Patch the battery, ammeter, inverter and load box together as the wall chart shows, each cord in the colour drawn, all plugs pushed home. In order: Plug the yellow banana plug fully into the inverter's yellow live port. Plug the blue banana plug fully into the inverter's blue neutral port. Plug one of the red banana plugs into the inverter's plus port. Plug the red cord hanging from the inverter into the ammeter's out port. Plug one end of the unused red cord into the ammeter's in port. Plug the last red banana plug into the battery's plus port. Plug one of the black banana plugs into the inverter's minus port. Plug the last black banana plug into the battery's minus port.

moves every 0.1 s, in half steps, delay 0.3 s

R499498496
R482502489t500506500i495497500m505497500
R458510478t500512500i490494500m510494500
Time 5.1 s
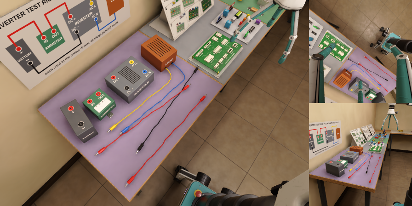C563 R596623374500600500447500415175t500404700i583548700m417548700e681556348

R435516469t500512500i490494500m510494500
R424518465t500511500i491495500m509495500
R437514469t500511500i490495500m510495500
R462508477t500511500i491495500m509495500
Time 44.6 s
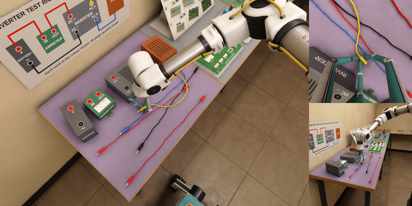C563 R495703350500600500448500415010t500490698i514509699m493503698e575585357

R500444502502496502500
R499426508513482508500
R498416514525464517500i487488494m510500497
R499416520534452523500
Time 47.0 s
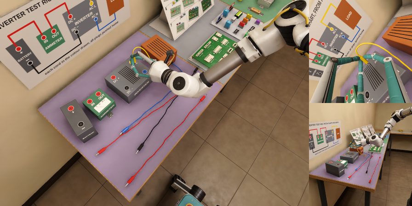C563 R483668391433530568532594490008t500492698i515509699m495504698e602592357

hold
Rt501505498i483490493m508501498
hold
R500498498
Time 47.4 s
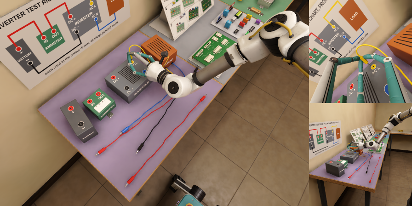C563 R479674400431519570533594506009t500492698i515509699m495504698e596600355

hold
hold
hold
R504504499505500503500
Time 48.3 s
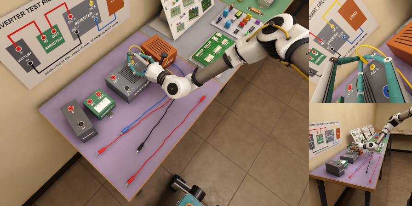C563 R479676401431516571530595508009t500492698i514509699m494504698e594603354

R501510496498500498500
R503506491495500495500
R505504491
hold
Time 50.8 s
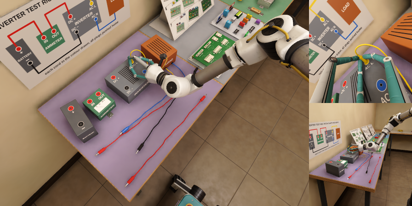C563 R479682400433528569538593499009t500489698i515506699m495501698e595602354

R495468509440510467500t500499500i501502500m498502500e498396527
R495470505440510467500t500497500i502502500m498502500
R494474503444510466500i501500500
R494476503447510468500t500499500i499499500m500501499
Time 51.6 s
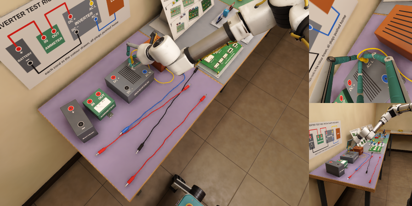C563 R479679402456577545562563452017t500485698i517507699m490505698e588574360

R492486503454514464500e410506483
R494490499457514468500m504498499e410524479
R493492497461512469500m504499499e401534472
R493496497465512471500m504499499
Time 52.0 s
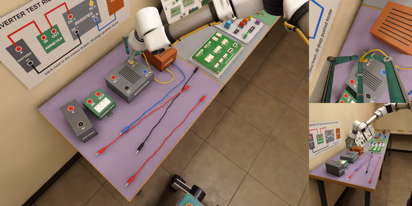C563 R480678404476593527566535434017t500485698i516507699m489505699e575568358

R494496499468510473500
R495496495475508480500
hold
Rm500501500
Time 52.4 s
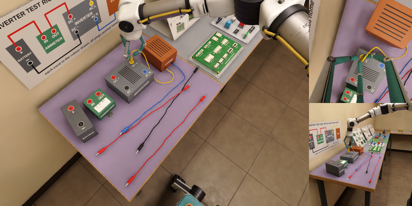C563 R479677403494600507565509425015t500485698i516507699m491503698e558573353

Rt500499500i500501500m494503501
R504496497500500498500t500498500i500502500m492505501
Rt500497501
Ri501501501m496503501
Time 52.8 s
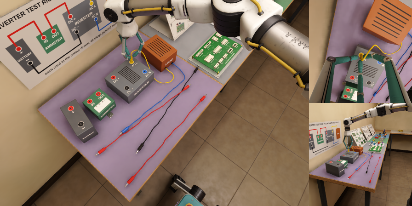C563 R479677402499600500564501423016t500485698i516507699m491504698e551576349

Ri501501501
hold
hold
hold
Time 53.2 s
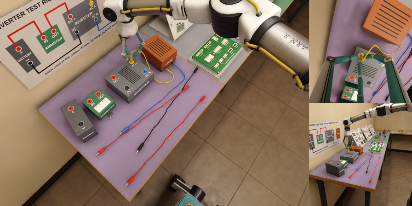C563 R479677402500600500564500423025t500482699i517509700m484509699e550576348

R503496493
hold
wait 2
Rt500501500i498499500m501500500
Rt500505500i495497500m504498500
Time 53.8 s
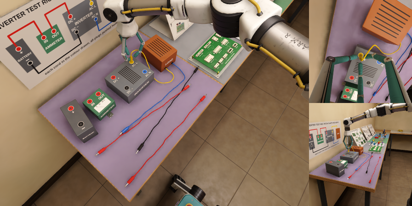C563 R480677402500600500564500423025t500482699i517509700m484509699e551576349

hold
Rt500505500i495497500m504498500
Rt500505500i495497500m504498500
Rt500505500i495497500m504498500
Rt500505500i495497500m504497500
Rt500505500i495497499m504497500
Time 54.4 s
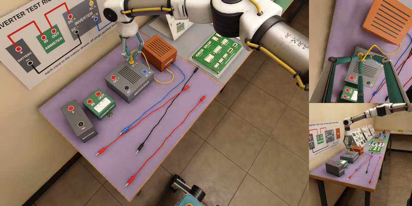C563 R480677402500600500564500423013t500488699i511506700m488507699e551576349

Rt500499500i499500499m504497500
Rt500503499i495497498m504498499
Rt500512495i484491493m514492493
Rt500518493i477487490m520489490
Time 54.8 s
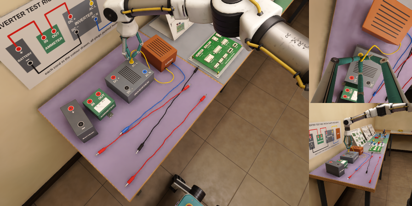C563 R480677402500600500564500423004t500492700i507504700m492504700e551576349

hold
R501504496
R501512496
R501522496i478487490
R501532494t500518493i475486488m522487489
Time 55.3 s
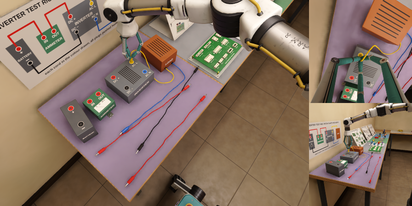C563 R480677402500600500564500423001t500494699i506504700m494504699e551576349

R501536494t500520492i472484486m525485487
R501538496t500521491i471483485m527484486
R501540496
hold
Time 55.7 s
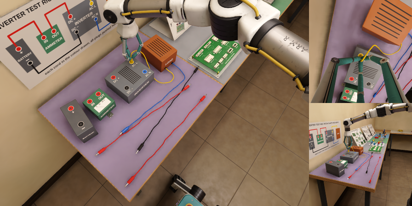C563 R480679402500600501564501423001t500494699i506504699m494504699e549578348

hold
hold
R501516496t500520492i472483487m525485487
R503494495t500510496i483490493m515491493
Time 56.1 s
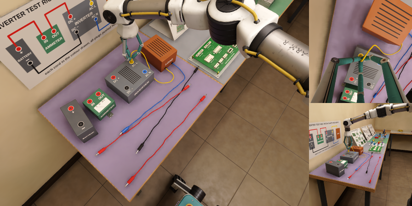C563 R480679402500600501564501423001t500494698i507504699m494504698e548580346

R501480496t500495500i500499499m499500499e518476511
R503462493t500487501i509505501m490505501e518466513
R503432493t500487501i511506500m489506501
R500406488500502502500i510506501
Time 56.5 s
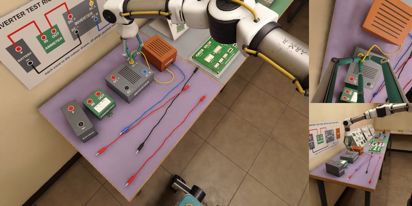C563 R480679402500600500564500423002t500493698i507504699m493504698e549578348

R497394464500510500500t500498500i503502500m497502500
R492396432500522500500e541426518
R485424389500540500500t500501500i499499500m501500500e545428516
R482462353500554500500e538442510
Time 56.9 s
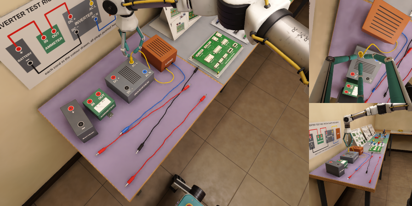C563 R480669402500600500563500423027t500480699i517510699m483510699e553572350

R479500331500568500500e521464505
R475528324498576500500e500480498
R475546324498582500500e483492492
R476556328498584500500e468504489
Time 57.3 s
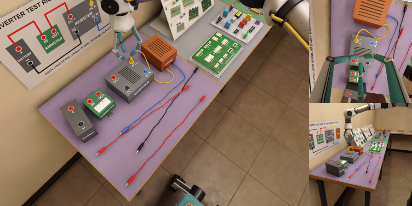C563 R477658380500600501539501408025t500481699i516509699m484510699e562558354

R477566332498582500500e457512484
R478574338498578500500e448518479
R479582345498570500500
R481586359498558500500
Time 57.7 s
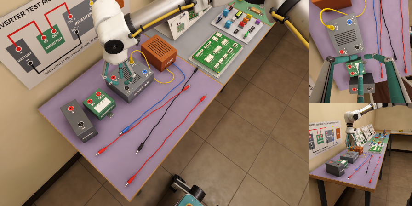C563 R473665355500600501499501400025t500481699i516509699m484510699e559556352

R485584389498538500500
R490572423
R495548456
R499524478
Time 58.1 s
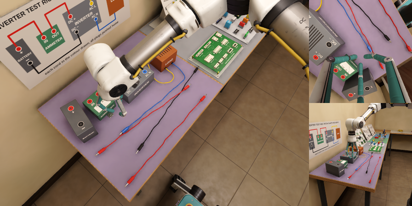C563 R470679330501600501462501407025t500481699i516509699m484510699e550560348

R499508490500502502500
hold
hold
R502498498
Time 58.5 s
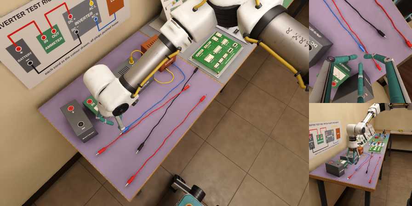C563 R470687323500600500457500410025t500481699i516509699m484510699e545566346

hold
hold
hold
hold
R500498498
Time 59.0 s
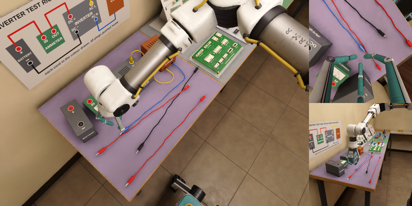C563 R470687323500600500457500410025t500481699i516509699m484510699e545566346

hold
hold
R500498498
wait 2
R520524499500498500500e505510503
R538550500
R545568501e520546511
R535566501500498500500e526564512
R520552501
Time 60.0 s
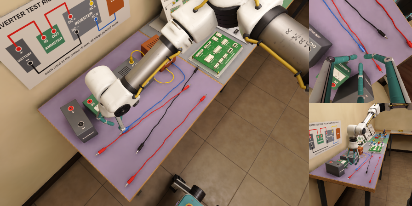C563 R472691323500600500457500410025t500481699i516509699m484510699e546568346

R508538501
R498520502
R493510505
R489502510
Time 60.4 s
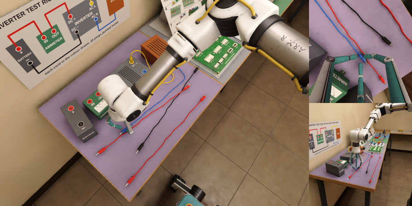C563 R476701324500600500458500409025t500481699i516509699m484510699e549576348

R489500510
R493502505
R496504501
R500506498
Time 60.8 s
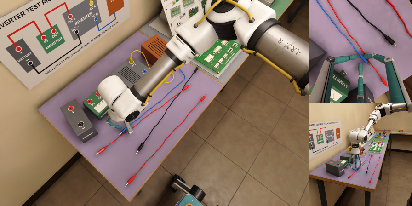C563 R475702326500600500458500409026t500481699i517509699m484510699e548577347

R500508498i497499500
hold
Ri498500500
R502502498
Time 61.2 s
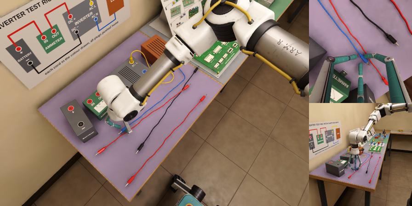C563 R474703326500600500458500409026t500481699i518510700m484510699e547578347

Ri498500500
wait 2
Rt500504500i495498500m504498500
hold
Rt500504500m504498500
Rt500504500i495498500m504497500
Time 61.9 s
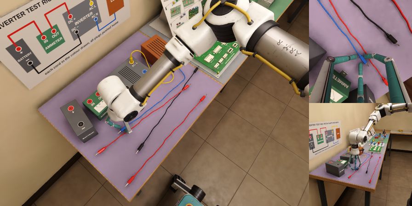C563 R474703326500600500458500409025t500482699i517509699m484509699e547578347

Rt500504500i495498500m504497500
Rt500504500m504497500
Rt500499500i494497500m504498500
Ri499500499m504498500
